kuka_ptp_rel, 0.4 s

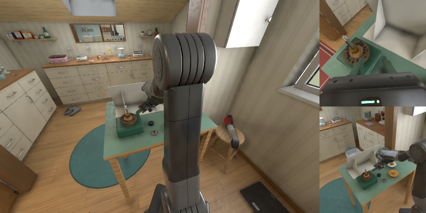R joints -35 22 92 44 38 112, 461 344 154, 19 66 -73, 96 -28 1, 56. Torso joints 394. Base. Camera -86 29 613, 78 26 -57, 32 -95 0

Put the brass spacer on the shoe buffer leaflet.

PTP_REL {A1 -7.41, A2 -0.83, A3 -1.53, A4 -2.65, A5 1.45, A6 3.91}
